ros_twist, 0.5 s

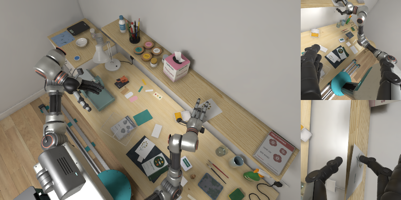R 768 -157 1236, 84 39 -38, 36 14 92, 36, tips 0 -28 145, 23 102 129, 0 26 146, -23 101 131. L 359 199 1436, 35 -74 -58, -68 -62 39, 126, tips 0 76 145, 23 -74 147, 0 -74 147, -23 -74 147. Camera 284 -279 2139, 33 36 -87, 74 -68 0

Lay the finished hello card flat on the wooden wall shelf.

right_twist: {linear: {x: 0.014, y: -0.001, z: -0.019}, angular: {x: -0.05, y: 0.00, z: -0.05}}
right_gripper: {position: 0.037}
right_thumb: {thumb_x: 0.000, thumb_y: 0.000, thumb_z: 0.000}
right_index: {index_x: 0.000, index_y: 0.000, index_z: 0.000}
right_middle: {middle_x: 0.000, middle_y: 0.000, middle_z: 0.000}
right_ring: {ring_x: 0.000, ring_y: 0.000, ring_z: 0.000}
left_twist: {linear: {x: 0.000, y: 0.000, z: 0.000}, angular: {x: 0.00, y: 0.00, z: 0.00}}
left_gripper: {position: 0.126}
left_thumb: {thumb_x: 0.000, thumb_y: 0.000, thumb_z: 0.000}
left_index: {index_x: 0.000, index_y: 0.000, index_z: 0.000}
left_middle: {middle_x: 0.000, middle_y: 0.000, middle_z: 0.000}
left_ring: {ring_x: 0.000, ring_y: 0.000, ring_z: 0.000}
